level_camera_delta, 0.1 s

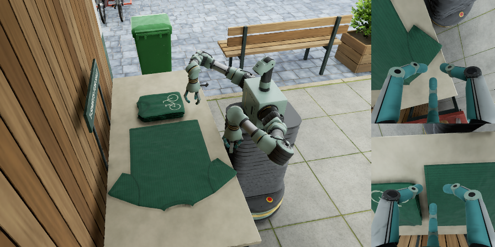R 14 1102 1510, 0 100 0, -38 0 -92, 48, tips 0 -33 147, 28 16 146, -27 16 146. L 211 1097 1056, 0 100 0, 95 0 30, 29, tips 0 24 144, 19 -11 143, -19 -11 143. Base. Camera 2117, -2 65 76, 100 4 0

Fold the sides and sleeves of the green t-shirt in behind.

R500504508500504500486t500503500i498499500m501499500 L502506499500510500506t500504503i505497504m495497504 B500500500
